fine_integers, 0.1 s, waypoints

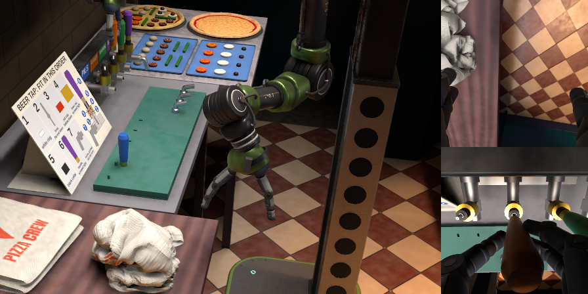R 698 -267 236, 0 -3 -100, 9 -100 3, 16, tips 0 -16 145, 12 18 147, -12 18 146. L 184 516 167, 10 17 -98, -100 -1 -10, 126, tips 0 75 145, 12 -74 147, -12 -74 147. Base. Camera 107 1697 994, 9 -86 -50, -99 -14 6
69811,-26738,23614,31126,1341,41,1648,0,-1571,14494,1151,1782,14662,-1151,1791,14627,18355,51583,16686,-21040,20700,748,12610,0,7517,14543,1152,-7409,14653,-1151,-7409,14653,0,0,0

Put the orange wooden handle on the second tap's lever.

69792,-26529,23219,31129,1214,51,166,0,-352,14004,1152,692,14287,-1151,693,14255,18337,51606,16705,-21111,20774,715,12610,0,7519,14542,1151,-7410,14652,-1152,-7410,14652,-3,2,1
